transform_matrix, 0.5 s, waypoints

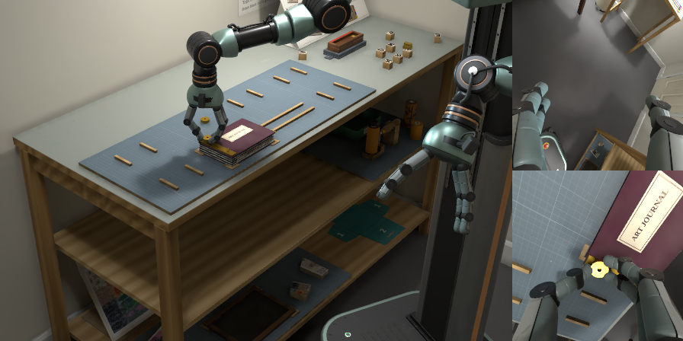R 488 -329 61, 0 0 -100, -83 56 0, 13, tips 0 -15 145, 12 15 146, -12 15 146. L 380 409 282, 55 31 -77, 80 -44 40, 126, tips 0 75 145, 12 -74 147, -12 -74 147. Base. Camera 1074 1240 1008, -36 -77 -53, -91 41 1
right matrix: -0.556 -0.831 -0.004 0.488 -0.831 0.556 0.002 -0.329 0.000 0.004 -1.000 0.061; gripper: 0.013; thumb: 0.000 -0.015 0.145; index: 0.012 0.015 0.146; middle: -0.012 0.015 0.146
left matrix: 0.218 0.804 0.554 0.380 0.843 -0.441 0.308 0.409 0.492 0.400 -0.773 0.282; gripper: 0.126; thumb: 0.000 0.075 0.145; index: 0.012 -0.074 0.147; middle: -0.012 -0.074 0.147
base: 0.000 0.000 0.000

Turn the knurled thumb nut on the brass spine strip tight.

right matrix: -0.979 0.205 -0.001 0.486 0.205 0.979 0.004 -0.331 0.002 0.004 -1.000 0.061; gripper: 0.000; thumb: 0.000 0.007 0.134; index: 0.012 -0.003 0.138; middle: -0.012 -0.001 0.139
left matrix: 0.217 0.803 0.555 0.380 0.843 -0.441 0.308 0.409 0.492 0.401 -0.773 0.282
